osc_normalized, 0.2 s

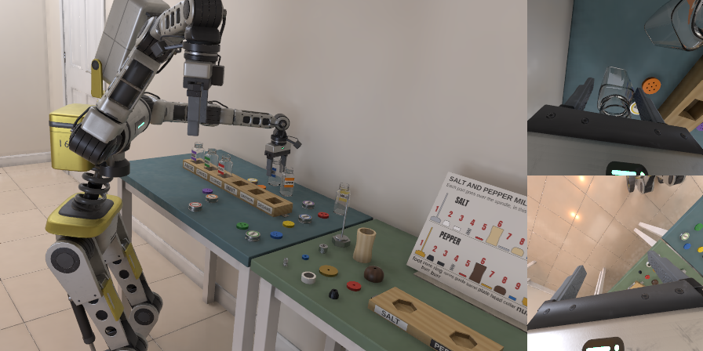R 331 -440 441, 0 0 -100, 0 100 0, 110. L 551 488 57, 0 0 -100, -67 -74 0, 72. Base. Camera 441 -1345 644, 3 95 -32, 100 0 10

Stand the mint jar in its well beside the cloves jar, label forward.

[0.000, 0.000, 0.000, 0.000, 0.000, 0.000, -1.00, 0.000, 0.000, -0.002, 0.000, 0.000, 0.000, 0.34, 0.000, 0.000, 0.000]
